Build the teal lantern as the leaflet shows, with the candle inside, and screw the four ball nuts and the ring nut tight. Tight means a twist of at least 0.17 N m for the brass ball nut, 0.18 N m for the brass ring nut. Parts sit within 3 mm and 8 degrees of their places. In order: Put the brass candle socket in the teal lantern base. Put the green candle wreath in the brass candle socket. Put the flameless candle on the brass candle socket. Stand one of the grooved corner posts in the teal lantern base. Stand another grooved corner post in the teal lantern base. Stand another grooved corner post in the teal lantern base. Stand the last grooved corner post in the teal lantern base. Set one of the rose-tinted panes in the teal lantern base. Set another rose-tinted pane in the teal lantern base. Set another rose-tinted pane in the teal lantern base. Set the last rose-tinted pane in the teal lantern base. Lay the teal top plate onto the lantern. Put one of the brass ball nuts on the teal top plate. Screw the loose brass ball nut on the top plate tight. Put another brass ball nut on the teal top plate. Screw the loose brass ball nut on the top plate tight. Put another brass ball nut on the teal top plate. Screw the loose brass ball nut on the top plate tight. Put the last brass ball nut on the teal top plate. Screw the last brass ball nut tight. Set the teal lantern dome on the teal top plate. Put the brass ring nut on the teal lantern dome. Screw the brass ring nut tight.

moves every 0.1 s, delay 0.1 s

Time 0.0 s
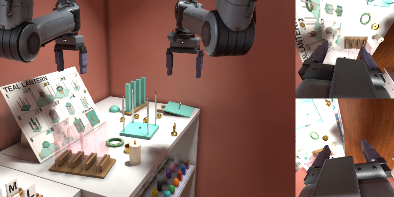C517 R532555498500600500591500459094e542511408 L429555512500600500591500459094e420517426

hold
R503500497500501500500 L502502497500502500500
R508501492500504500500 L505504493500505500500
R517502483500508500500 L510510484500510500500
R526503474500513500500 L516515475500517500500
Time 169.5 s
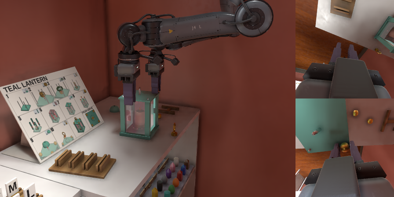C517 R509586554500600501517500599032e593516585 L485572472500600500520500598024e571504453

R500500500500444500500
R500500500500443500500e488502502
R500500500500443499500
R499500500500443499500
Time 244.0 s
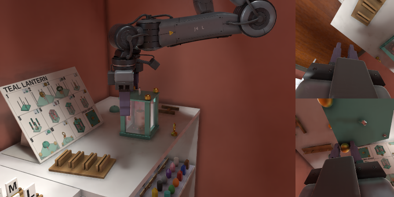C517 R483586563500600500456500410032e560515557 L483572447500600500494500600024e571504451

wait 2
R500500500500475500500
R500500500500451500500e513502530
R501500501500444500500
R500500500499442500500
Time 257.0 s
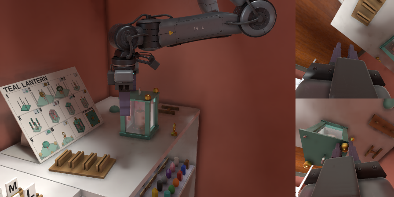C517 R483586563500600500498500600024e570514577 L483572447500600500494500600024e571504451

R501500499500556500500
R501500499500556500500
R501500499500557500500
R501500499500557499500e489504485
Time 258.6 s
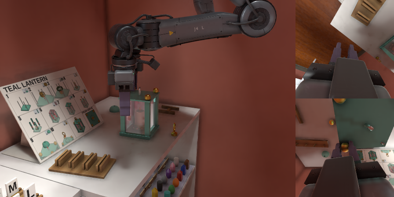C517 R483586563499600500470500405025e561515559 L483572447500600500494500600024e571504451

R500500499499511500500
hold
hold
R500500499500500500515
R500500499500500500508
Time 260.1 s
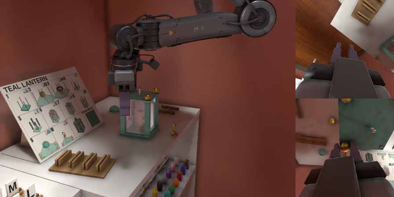C517 R483586564500600500497500400032e562515563 L483572447500600500494500600024e571504451

R500499499500465500500
R500499500499479500500
R500500500499490500500
hold
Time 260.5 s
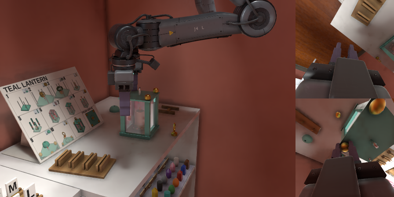C517 R483586563500600500542499409025e565515569 L483572447500600500494500600024e571504451

hold
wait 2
R500500501500522500500e498500496
R500500501500544500500
R499500500501551500500
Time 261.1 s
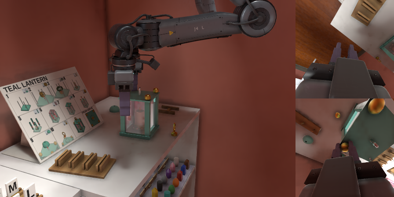C517 R483586563500600499531499405025e565515568 L483572447500600500494500600024e571504451

R498500500501549500500
R499500501500536500500
R499500500500522500500
R500501500500511500500
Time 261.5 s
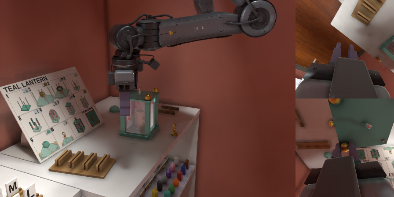C517 R483586563499600500470500405025e561515558 L483572447500600500494500600024e571504451

Re500500501
hold
hold
R500500500500500500514
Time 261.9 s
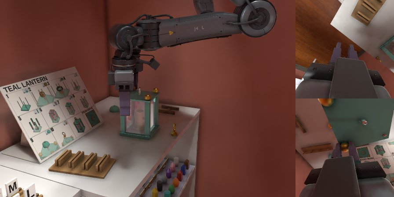C517 R483586563499600500456500410024e560515557 L483572447500600500494500600024e571504451

R500500500500500500508
hold
hold
hold
hold
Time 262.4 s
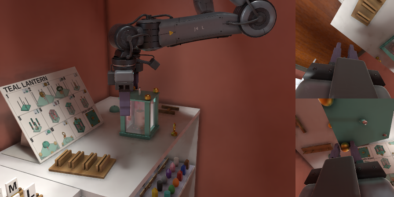C517 R483586564499600500456500410032e560515557 L483572447500600500494500600024e571504451

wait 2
R500498500500494500500
R500495500500486500500e504504527
R500491501500476500500e506504543
R501488502500466500500e505502544
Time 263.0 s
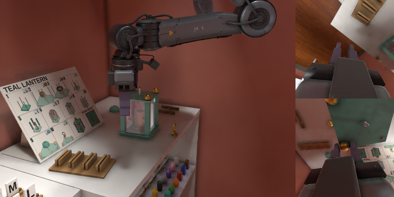C517 R483585563499600500466500406032e561515562 L483572447500600500494500600024e571504451

R500485500500461500500e504499538
R499484499500459500500e504497531
R500485500499459500500e505496523
R500485500499459500510e506497517
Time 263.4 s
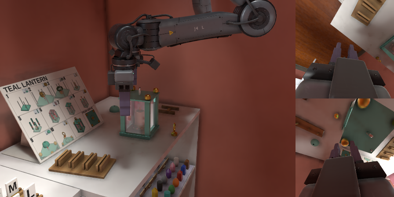C517 R483578564500600500530501405032e563515581 L483572447500600500494500600024e571504451

R501487500500459500500
R502489502500459500500
R504494503499459500500
R505499503499459500500
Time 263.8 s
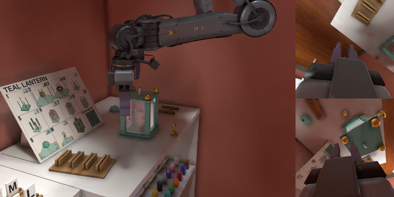C517 R483573564500600500577500436032e565514587 L483572447500600500494500600024e571504451

R506501504500459500500
R507502505500459500500
R507502505500460500500
R507502504500459500500
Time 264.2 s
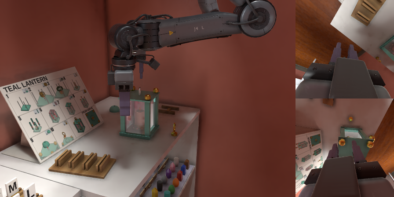C517 R486573566501600500600499502042e572512584 L483572447500600500494500600024e571504451

R507502505500459500500
R507503505500459500500
R507503505500459500500
R507502505500459500500
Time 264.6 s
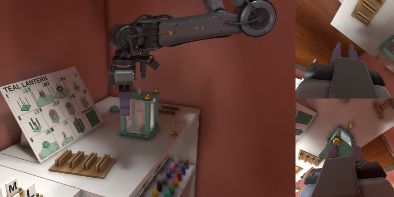C517 R489574568501600500579499562042e577511580 L483572447500600500494500600024e571504451

R507502505500459500500
R507502505499459500500
R507502505499459500500
R507502504500459500500
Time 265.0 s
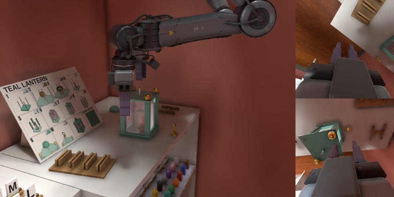C517 R492575570501600500534500594042e582509576 L483572447500600500494500600024e571504451

R507502505501459500500
R507502505500459500500
R507503505500459500500
R506507504500461500500
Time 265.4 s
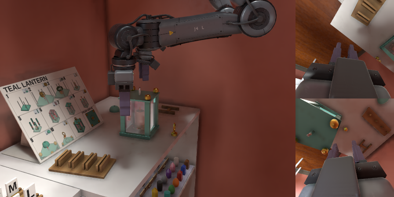C517 R496576572500600500463500593042e584508573 L483572447500600500494500600024e571504451

R505522505500470500500
R503538502500480500500
R501550501500490500500
R500555501
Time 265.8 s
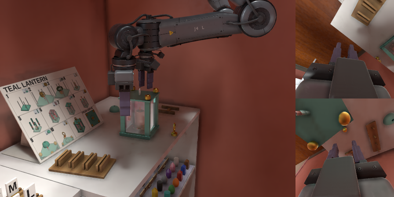C517 R498589574500600501428500570042e584508579 L483572447500600500494500600024e571504451

R500555500
R501550499
R500536500
R500500500500500500500
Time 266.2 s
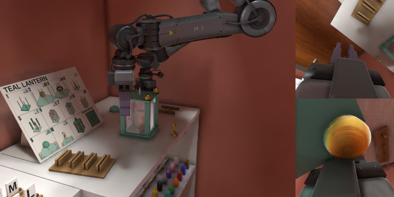C517 R497609574500600500428500570042e574511589 L483572447500600500494500600024e571504451

hold
hold
hold
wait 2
R500498501501498499500
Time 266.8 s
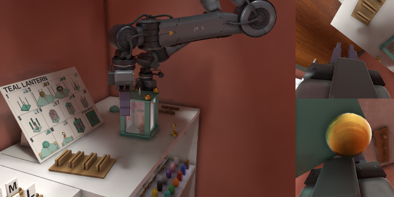C517 R498609574500600500428500569042e575510589 L483572447500600500494500600024e571504451

R501495502501494499500
R501495503500485499500
R502498505500478499500
R501499505500481500500
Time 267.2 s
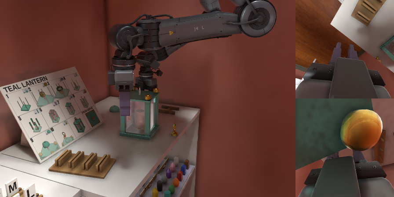C517 R498608575501600500417500556042e575510591 L483572447500600500494500600024e571504451

R501500503500487500500
R501500500500493500500
R500500500
hold
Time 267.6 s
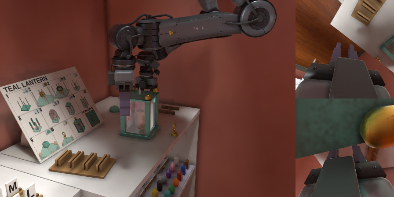C517 R499608576500600501409500541042e573509596 L483572447500600500494500600024e571504451

hold
R500506500
R500514501
R500525501
R499533501
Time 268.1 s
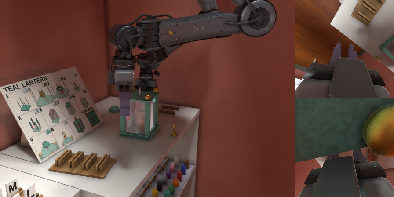C517 R499611576501600501409500541042e572510596 L483572447500600500494500600024e571504451

R499534501
R500530500
R500521500
R500513500500500501472
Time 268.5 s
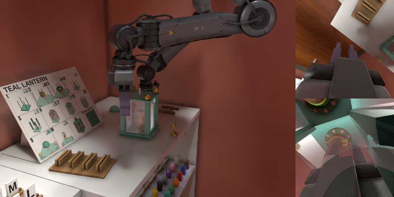C517 R498625576501600501409500541042e564512596 L483572447500600500494500600024e571504451

R500507500
hold
hold
R501500500
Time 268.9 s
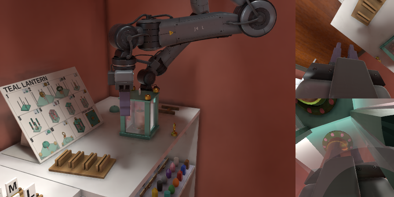C517 R498629576500600501409500541025e561513595 L483572447500600500494500600024e571504451

hold
hold
R500500500
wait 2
R500491500
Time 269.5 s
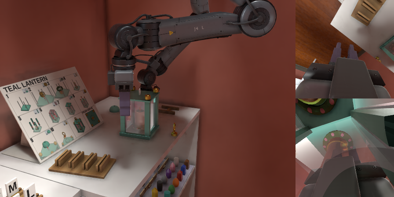C517 R498629576500600501409500541024e562513595 L483572447500600500494500600024e571504451

R500480500
R500465501
R500450500
R500442500e530492493
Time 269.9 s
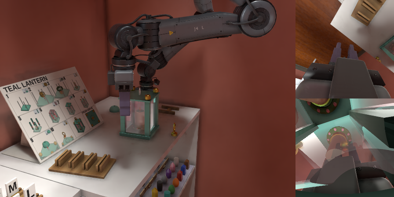C517 R498617576500600501409499541024e567511597 L483572447500600500494500600024e571504451

R500440499e528495480
R500439499499500499500e524498466
R499440499500498499500e517501448
R496450494501488499500e505504445
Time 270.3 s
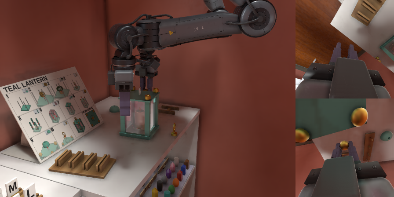C517 R498590576500600500409500541024e580508590 L483572447500600500494500600024e571504451

R492464486500476499500e492507454
R486480481500466500500e482508474
R483493476500459500500
R483497474500456500500
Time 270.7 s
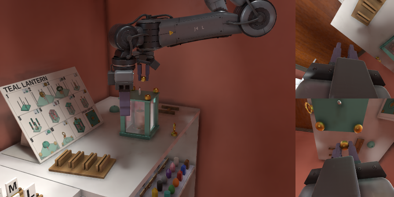C517 R494576569500600501400500500024e578510571 L483572447500600500494500600024e571504451

R483498474500456500500
R483498473499457500500
R483498474499457499500e478506489
R484498474500457499500e481504495
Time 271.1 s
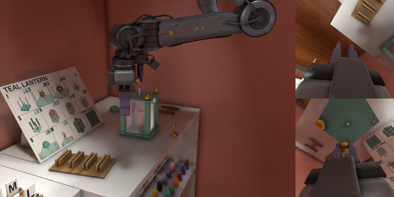C517 R487575558499600500422500437024e567514569 L483572447500600500494500600024e571504451

R484498475500457500500e482504498
R483499475500457501500e480505498
R484501475500457500500e479504499
R485503476500457500500e478503502
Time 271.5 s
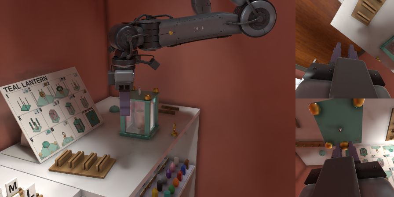C517 R480575548499600500470500405024e558516567 L483572447500600500494500600024e571504451

R486505478499460500500e478502504
R489505484499470500500e483502505
R494504490499482500500
R498502495500491500500
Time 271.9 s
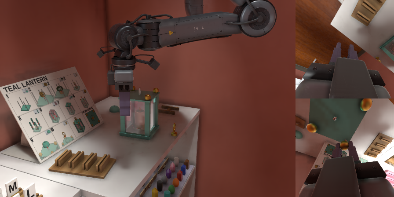C517 R474577538500600500531500405024e549517569 L483572447500600500494500600024e571504451

hold
hold
hold
R496506499
R493512498
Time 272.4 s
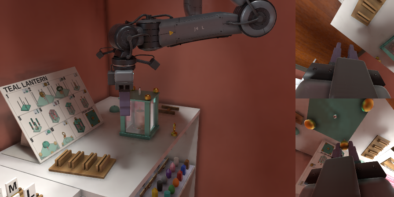C517 R474577537500600500535500406024e548518569 L483572447500600500494500600024e571504451

R495514499
R499514500
R500513500
R500510500
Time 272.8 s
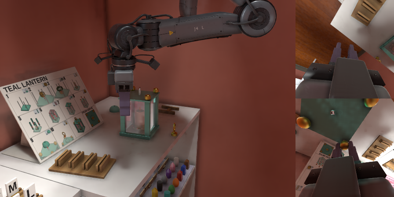C517 R472583536500600500535500406024e541518577 L483572447500600500494500600024e571504451

R500506500
hold
hold
R499503502499524500500
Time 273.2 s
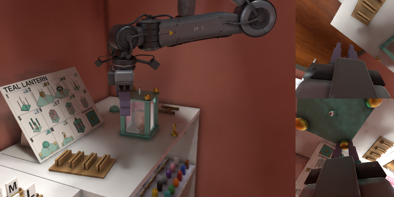C517 R472586537500600500535500406024e540517580 L483572447500600500494500600024e571504451

R499503504499549500500
R500502504500557500500
R500502505500558500500
R501502505500558500500
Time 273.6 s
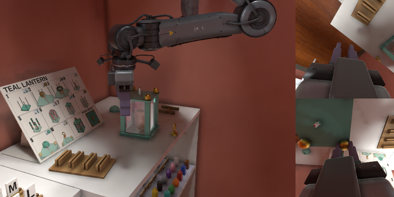C517 R472586538500600500478500402024e545518579 L483572447500600500494500600024e571504451

R502502504501558500500
R503502504501558500500
R504502503500558500500
R504502502500558500500
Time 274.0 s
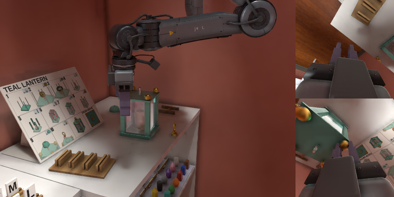C517 R473586539500600500411500455024e552517579 L483572447500600500494500600024e571504451

R505502502500558500500
R505502501500558499500
R505502500500558499500
R505502499500558499500
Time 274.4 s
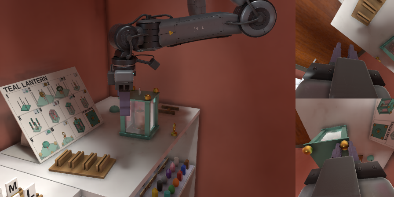C517 R475586539500600500409500541024e555517579 L483572447500600500494500600024e571504451

R504502498500558499500
R504501497500558499500
R503501497500558499500e494501488
R502501496500558499500
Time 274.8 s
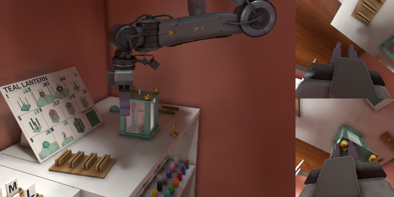C517 R476586538499600500474500597024e555517577 L483572447500600500494500600024e571504451

R501501496499558499500
R500501496499558499500
R499501496499557499500
R498501496499557500500
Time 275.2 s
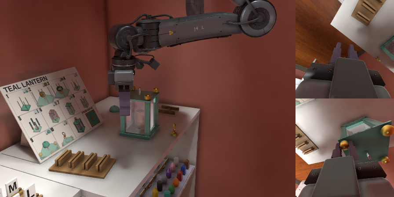C517 R475586536500600500559500581024e551517571 L483572447500600500494500600024e571504451

R498501497499558500500e494498475
R497501498499558500500e496498481
R497501498499557500500e498498488
R497501499499557500500e500498494
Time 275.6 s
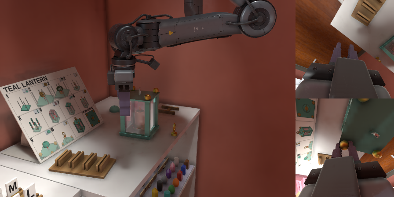C517 R474586536500600500600500506024e547517562 L483572447500600500494500600024e571504451

R497501500499557500500e500499494
R497501501499558500500e500499495
R497501502500558500500e501499499
R498500503500557500500e501499497
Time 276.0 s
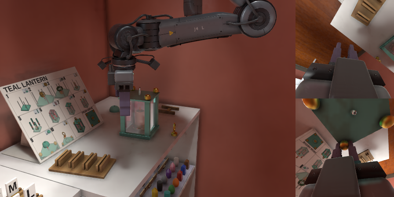C517 R472586536500600500568500426024e547517561 L483572447500600500494500600024e571504451

R499501503500554500514e501500496
R499501502500540500508e500500496
R499500501500522500500
R500500500500510500500
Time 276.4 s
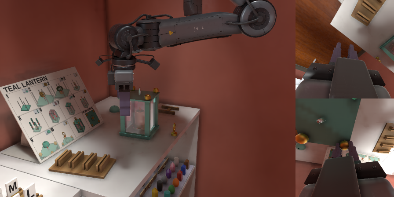C517 R472586537500600500503500400024e547517560 L483572447500600500494500600024e571504451

hold
hold
hold
hold
hold
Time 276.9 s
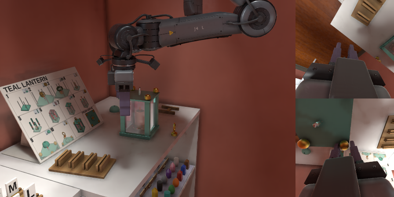C517 R472586538500600500489500401032e546516559 L483572447500600500494500600024e571504451

R500500500500475500500
R501500500500451500500
R502500501500444500500
R503500500499443500500
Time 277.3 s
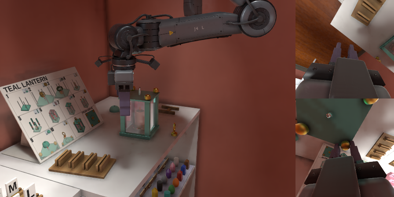C517 R472586538500600501536501407032e547517564 L483572447500600500494500600024e571504451

R503500500499443500500
R502500500499442500500
R501500499499443500500
R503501500500444500500
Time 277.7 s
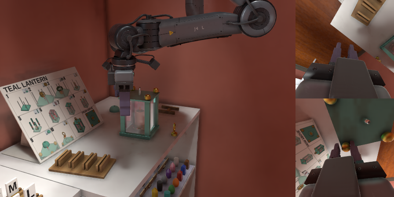C517 R473586537500600500595500470032e551517572 L483572447500600500494500600024e571504451

R503500500500444500500
R502500500499443500500
R501500500499443500500
R500500500499444500500
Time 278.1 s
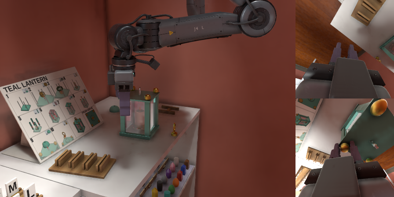C517 R474586537500600500584500555032e553517576 L483572447500600500494500600024e571504451

R500500500500444500500
R500500500500443500500
R500500501500443500500
R499500500499444500500
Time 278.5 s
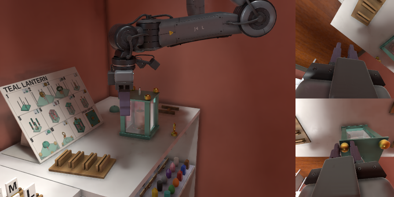C517 R474586537500600501511499599032e553517579 L483572447500600500494500600024e571504451

R500500500499444500500
R500500500500443500500e489501502
R500500500501443500500
R499500500500444500500
